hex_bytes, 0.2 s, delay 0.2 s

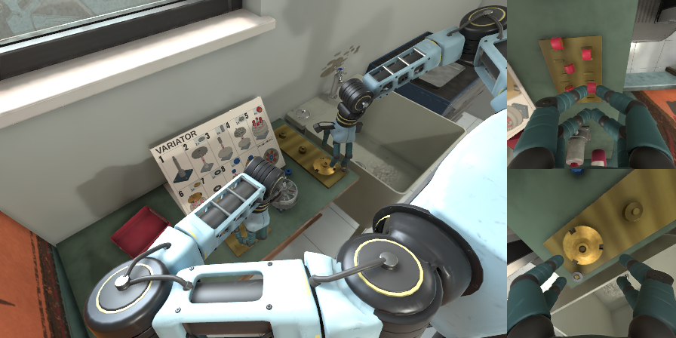R 271 614 566, 0 100 0, -9 0 100, 76, tips 18 -46 131, 19 46 131, -19 46 131, -19 -46 131. L -13 630 286, -17 98 -12, 58 0 -81, 7, tips 19 12 130, 19 -11 131, -19 -6 128, -19 6 129. Base. Camera 684, 1 78 63, 100 -1 0

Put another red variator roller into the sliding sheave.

80080080080080080050D8008008008008008008008008008008008009758036E376F823507FFF8007F380080081980080081C7FE8007E77FE800800800
